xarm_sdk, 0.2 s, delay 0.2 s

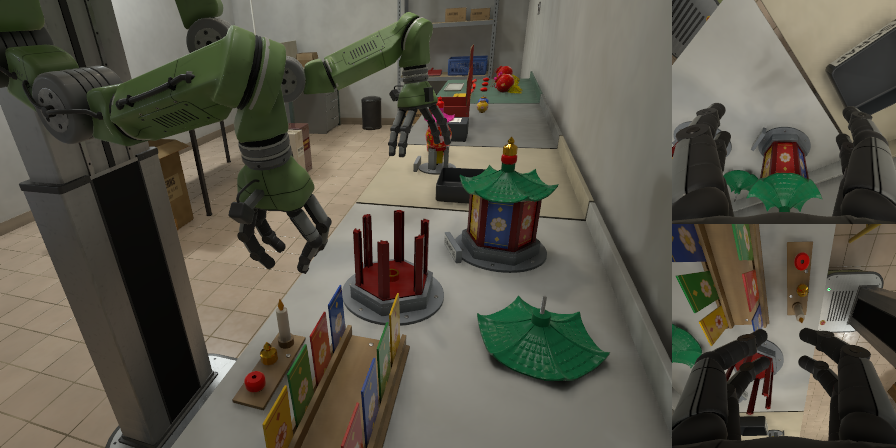R 454 -214 181, 0 18 -98, -100 0 0, 35, tips 18 -26 147, 18 25 147, -18 25 147, -18 -26 147. L 546 351 183, 11 -8 -99, 61 79 0, 126, tips 18 74 147, 18 -74 147, -18 -74 147, -18 74 147. Base. Camera 704 -678 473, -32 84 -43, 94 33 -6
right.set_servo_cartesian([454.5, -213.6, 180.5, 179.8, 10.3, -89.9])
right.set_gripper_position(235)
right.move_thumb(18.4, -25.6, 146.5)
right.move_index(18.4, 25.2, 146.7)
right.move_middle(-18.4, 25.2, 146.7)
right.move_ring(-18.4, -25.9, 146.6)
left.set_servo_cartesian([546.2, 351.3, 182.9, 179.9, 7.7, 142.1])
left.set_gripper_position(850)
left.move_thumb(18.4, 74.0, 146.6)
left.move_index(18.4, -74.1, 146.5)
left.move_middle(-18.4, -74.1, 146.5)
left.move_ring(-18.4, 74.1, 146.5)
base.move(0.0, 0.0, 0.0)

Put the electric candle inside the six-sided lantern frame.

right.set_servo_cartesian([447.8, -204.7, 173.7, 179.5, 12.9, -87.0])
right.set_gripper_position(238)
right.move_thumb(18.4, -25.4, 146.8)
right.move_index(18.4, 25.5, 146.8)
right.move_middle(-18.4, 25.6, 146.8)
right.move_ring(-18.4, -26.3, 146.7)
left.set_servo_cartesian([546.7, 356.2, 180.8, 180.1, 7.8, 142.1])
base.move(0.1, -0.1, 0.0)
